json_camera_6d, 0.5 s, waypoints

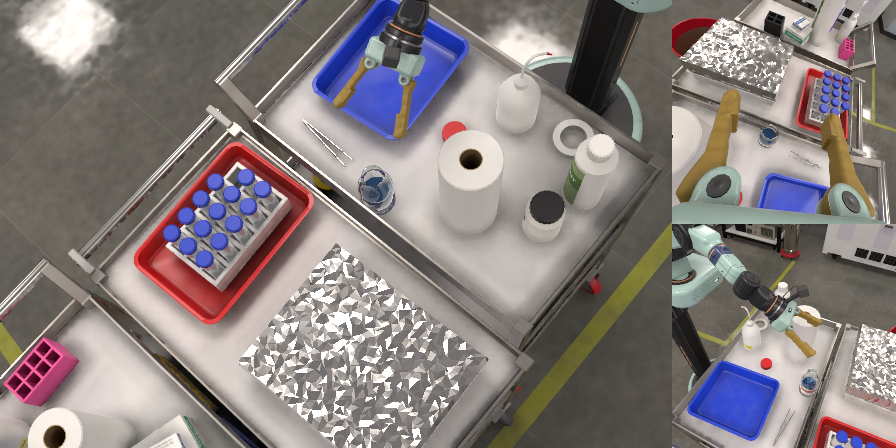R 56 -177 1308, -36 86 36, -84 -47 28, 100. Camera 2311, -14 -31 -94
{"arm": {"position": [0.056, -0.177, 1.308], "rotation": [-0.413, 0.200, -0.888, -0.835, -0.471, 0.283], "gripper": 0.100}}

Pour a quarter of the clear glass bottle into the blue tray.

{"arm": {"position": [0.060, -0.169, 1.331], "rotation": [-0.413, 0.200, -0.889, -0.835, -0.472, 0.282], "gripper": 0.100}}
